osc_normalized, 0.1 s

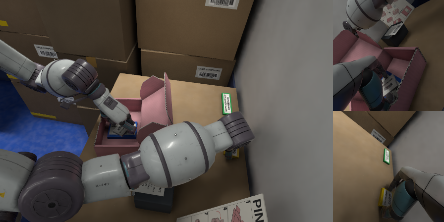R 1016 -49 760, 17 -11 -98, 58 82 1, 34, tips 20 19 153, 22 92 154, 9 55 84. L 605 72 765, 12 16 -98, -83 56 -2, 34, tips 22 -21 138, 23 -97 140, 9 -54 93. Base. Camera 689 -439 1415, 11 67 -74, 99 -11 5

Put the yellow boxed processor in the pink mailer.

[0.000, 0.000, 0.000, 0.000, 0.000, 0.000, 0.69, 0.001, 0.007, 0.000, 0.001, -0.010, 0.000, 0.000, 0.000, 0.000, 0.000, 0.003, 0.101, 0.000, 0.000, 0.000, 0.43, 0.011, -0.002, -0.008, 0.002, 0.006, -0.008, 0.000, 0.000, 0.000, 0.000, 0.000, 0.000]
